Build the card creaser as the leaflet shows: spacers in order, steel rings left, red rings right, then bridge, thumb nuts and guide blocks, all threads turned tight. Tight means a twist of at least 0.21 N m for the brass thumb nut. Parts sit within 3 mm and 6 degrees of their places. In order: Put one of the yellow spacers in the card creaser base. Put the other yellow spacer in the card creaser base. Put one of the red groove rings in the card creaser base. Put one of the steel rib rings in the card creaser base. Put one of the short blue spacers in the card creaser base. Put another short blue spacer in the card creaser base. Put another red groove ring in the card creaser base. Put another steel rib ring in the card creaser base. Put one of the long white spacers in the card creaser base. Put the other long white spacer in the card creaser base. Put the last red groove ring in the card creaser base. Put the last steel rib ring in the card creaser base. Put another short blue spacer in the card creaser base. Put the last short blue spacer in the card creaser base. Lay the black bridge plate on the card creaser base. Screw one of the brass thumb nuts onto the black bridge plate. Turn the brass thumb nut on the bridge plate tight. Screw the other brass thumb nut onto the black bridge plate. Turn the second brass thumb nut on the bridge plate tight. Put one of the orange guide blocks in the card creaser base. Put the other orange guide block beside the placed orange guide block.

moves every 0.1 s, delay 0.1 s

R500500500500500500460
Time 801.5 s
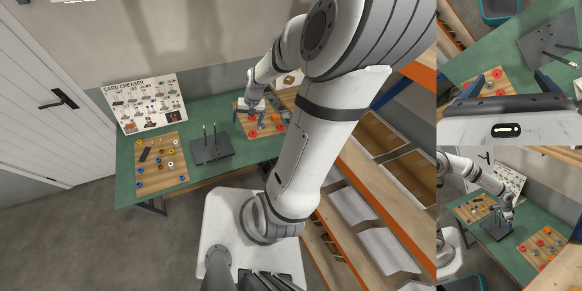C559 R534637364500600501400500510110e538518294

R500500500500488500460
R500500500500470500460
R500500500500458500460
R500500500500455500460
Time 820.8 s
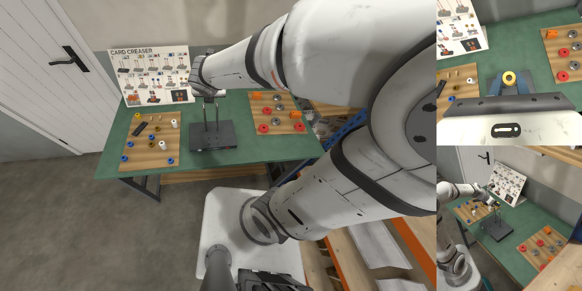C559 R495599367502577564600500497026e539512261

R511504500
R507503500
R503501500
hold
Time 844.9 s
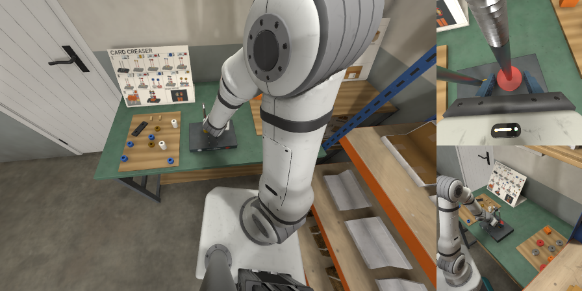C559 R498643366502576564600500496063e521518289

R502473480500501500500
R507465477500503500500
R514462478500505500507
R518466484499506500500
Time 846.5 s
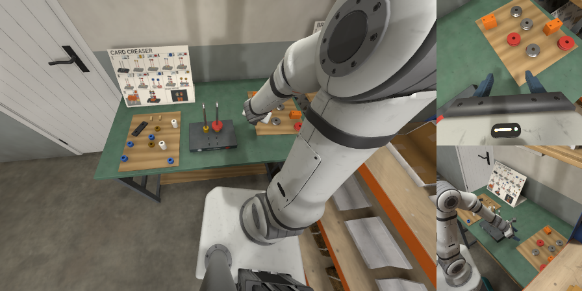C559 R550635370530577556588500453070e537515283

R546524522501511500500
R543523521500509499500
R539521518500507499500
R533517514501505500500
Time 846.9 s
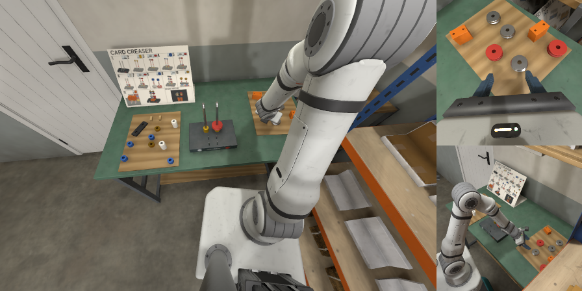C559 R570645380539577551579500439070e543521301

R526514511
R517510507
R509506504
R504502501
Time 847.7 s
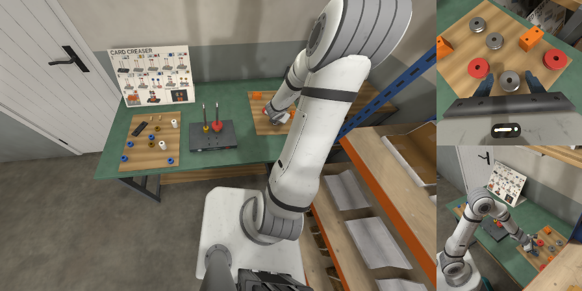C559 R582652385541577550577500436070e549527311

R499507500
R499510500
R499510500
R500508500
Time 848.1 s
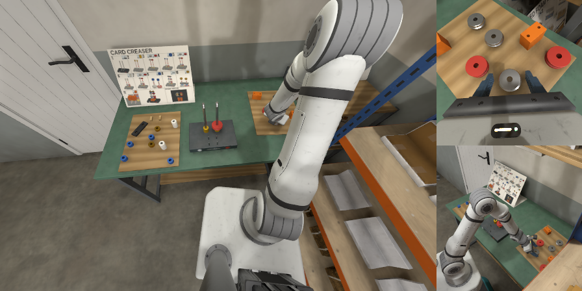C559 R582655385541577549577500436070e550528313

R500505500500500500460
R500503500500500500460
R500502499500500500460
R500501500500500500460
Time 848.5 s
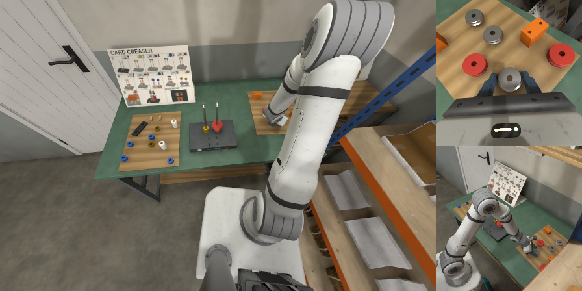C559 R582657385541577550577500436054e550530315

R500500500500500500490
R500500500500500500490
R500500500499500500490
hold
R500500500500500500500
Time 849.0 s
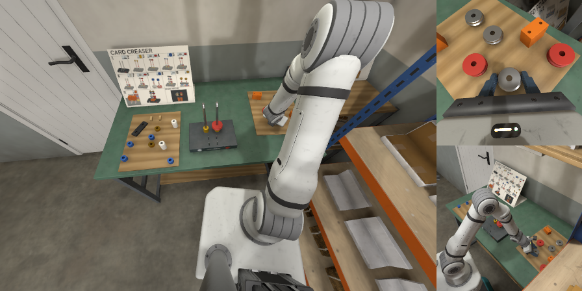C559 R582657385541577549577500436054e550530315

hold
hold
R500496500
R499490499
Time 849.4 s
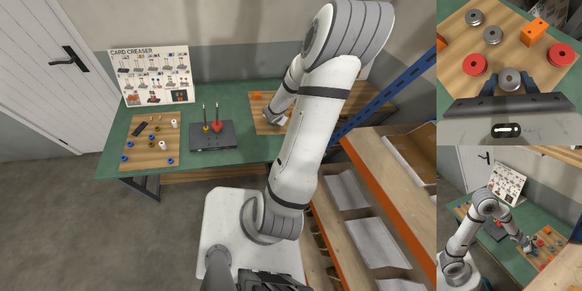C559 R582657385541577549577500436054e550529315

R494479498
R487471497
R477465495
R468463493500501500500
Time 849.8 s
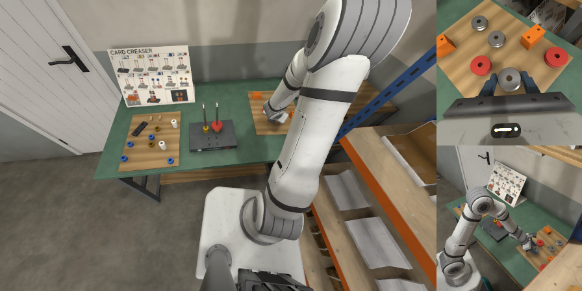C559 R579650384541577549577500436054e547525309

R463463492
R461465492500501500500
R461466492
R460467492500501500500
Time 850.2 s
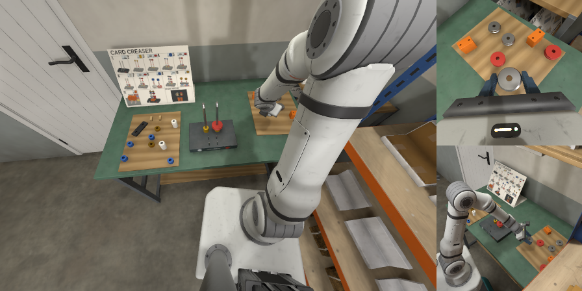C559 R564634381542577549576500435054e539518293

R459467491
R458468491500501500500
R458468492500501500500
R457469492500501500500
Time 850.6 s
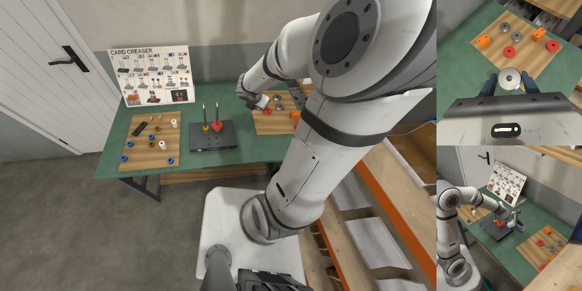C559 R544618377543577548575500434054e535514278

R457470491500502500500
R456472491
R455474491500501500500
R454476491500501500500
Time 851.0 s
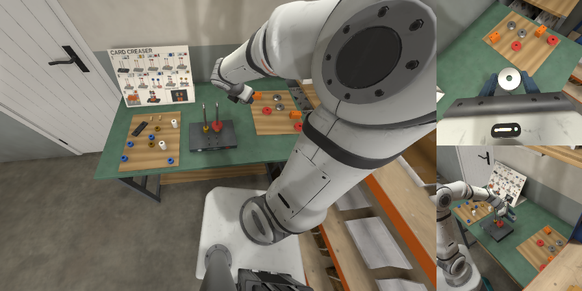C559 R525606373543577547574500432054e533513273

R452482491
R451488491500501500500
R454494492
R459499492501501500500
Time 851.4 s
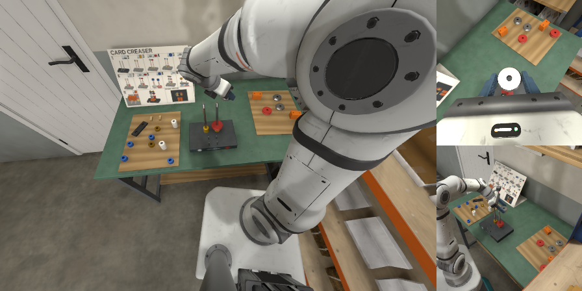C559 R506599369544577546573500432054e529513274

R465503493
R470505494
R477506496
R483505497500501500500
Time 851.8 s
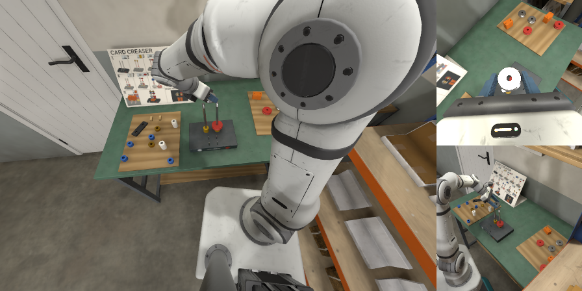C559 R490600365544577547572500431054e522515278

R489504498
R493502498500500500500
R497500499
hold
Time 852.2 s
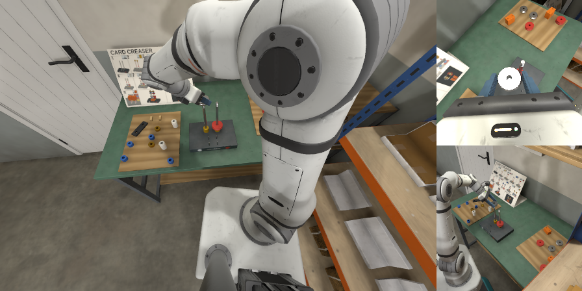C559 R485602364545577546572500430054e518516280

hold
hold
R501502500
R501504500
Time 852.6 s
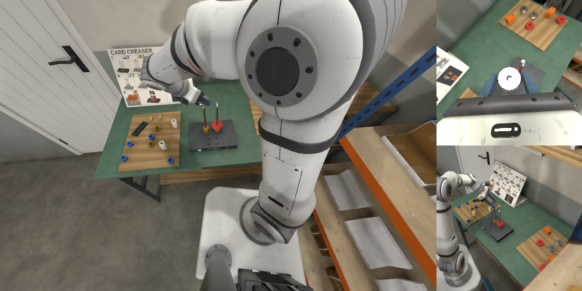C559 R485603365545577546572500430054e518516280

R501505500
R500507499
R500512499
R500518500
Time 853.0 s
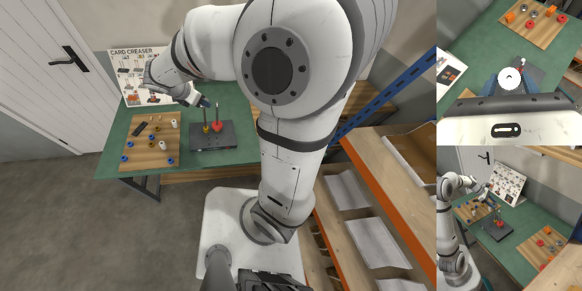C559 R485607364544577546572500430054e517517281

R500528500
R500538500
R500543500
R500544500
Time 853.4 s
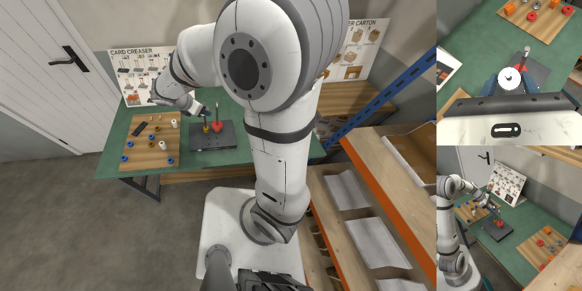C559 R485620365545577546572500430054e513519285

R500542499
R500538499
R500531499
R500524499
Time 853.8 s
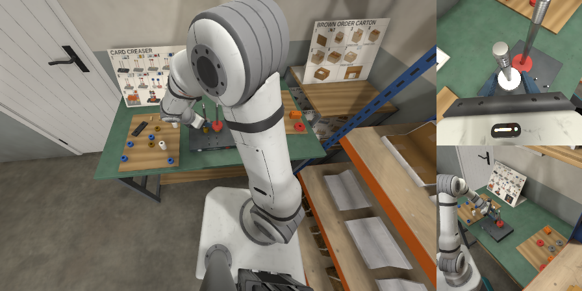C559 R485639364545577546572500430054e503525294

R500516499
R500509500
R500504500
hold
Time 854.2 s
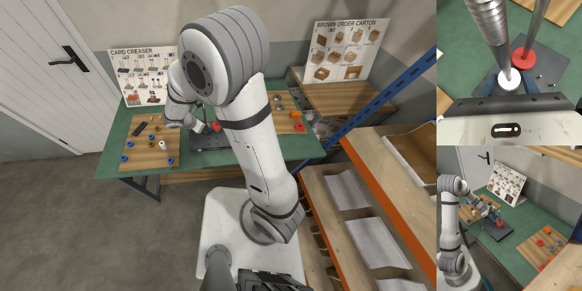C559 R485644365545577546572500430054e501527297

hold
R501502500499500500510
R501502500499500500509
hold
hold
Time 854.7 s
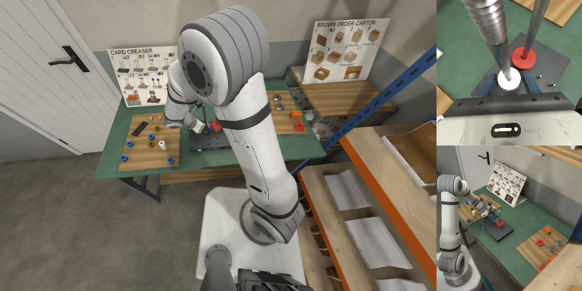C559 R485645364545577546572500430063e501528297

hold
hold
R498497499
R497494497
R493489492
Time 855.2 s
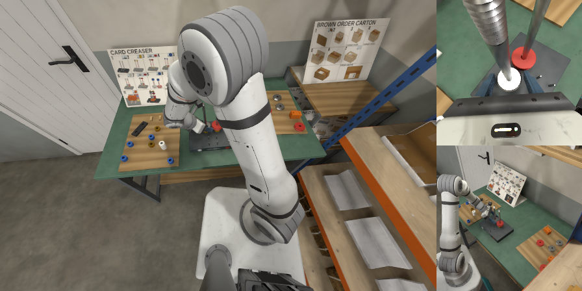C559 R485644364545577546572500430063e501527296

R488482487500499500500
R481479481501496500500
R474479475500491500500
R470483471500487500480
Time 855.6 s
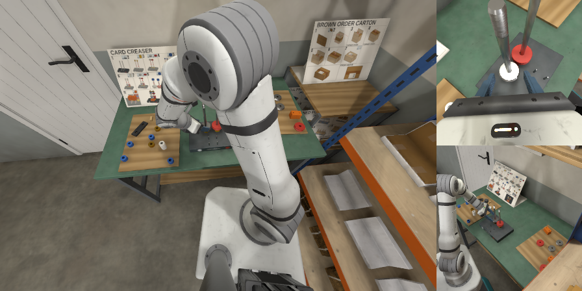C559 R478636357542577548575500434063e502523288

R468489469500484500500
R467494469500483500500
R468497469500483500500
R467500469499483500500
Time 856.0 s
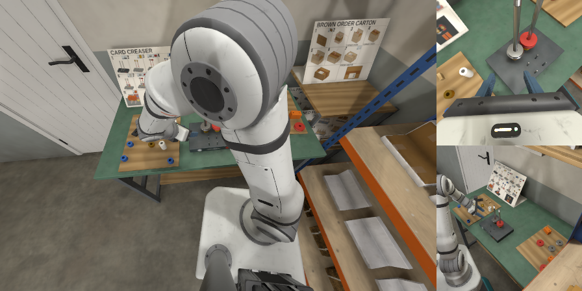C559 R464632344530576557589500454063e503521278

R467503469499483500500
R469508470500483500500
R471514472500483501500
R475521477499485501500
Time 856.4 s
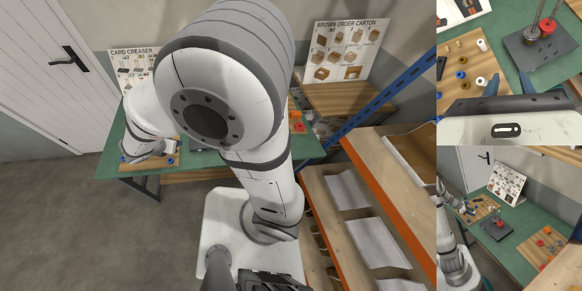C559 R450634331514576563598500478043e499521272

R482528483499487500500
R489530489500490500500
R494528494500494500500
R497522498
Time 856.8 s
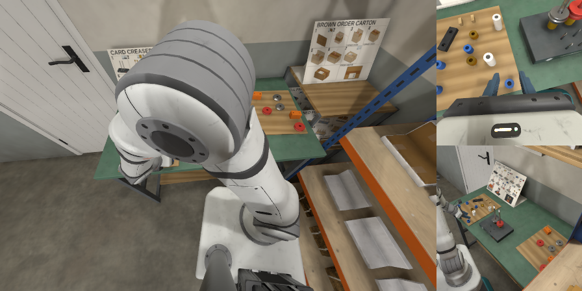C559 R443646324503576565600500495043e491526272

R499514500
R500507500
hold
R500500500
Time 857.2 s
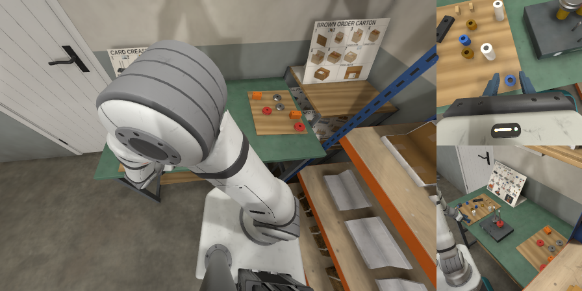C559 R442651324503576564600500496043e487527273

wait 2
R500503500
R501507499
R501511499
R501512500
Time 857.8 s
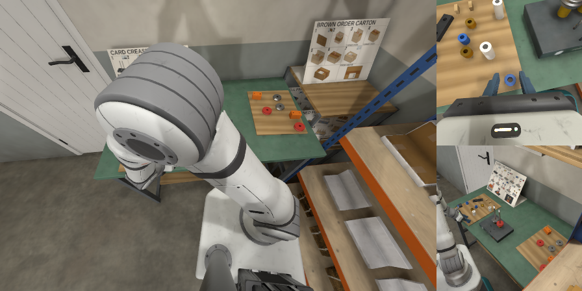C559 R442653323503577564600500496043e485529273

R500509500
R500505500500500501460
R500503500500499501460
R500502500500500500460
